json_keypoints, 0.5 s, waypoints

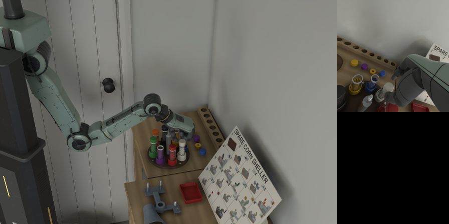R 407 -464 130, 13 3 -99, 50 -87 4, 24, tips 19 26 148, 20 85 150, 9 53 81, -14 49 72. Base. Camera -1024 -1097 1415, 72 36 -59, 45 -89 1
{"arm": {"points": [392.2, -467.7, 249.2, 396.3, -445.1, 129.4, 418.1, -483.3, 131.1], "thumb": [19.0, 26.1, 148.5], "index": [19.5, 85.4, 150.1], "middle": [8.5, 52.8, 80.8], "ring": [-13.7, 49.1, 72.2]}, "base": [0.0, 0.0, 0.000]}

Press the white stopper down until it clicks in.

{"arm": {"points": [406.9, -493.6, 249.1, 410.9, -470.8, 129.3, 432.8, -509.0, 130.9], "thumb": [19.1, 26.5, 148.5], "index": [19.4, 86.0, 150.0], "middle": [8.1, 52.9, 87.3], "ring": [-13.7, 48.3, 79.1]}, "base": [-0.1, 0.0, 0.000]}
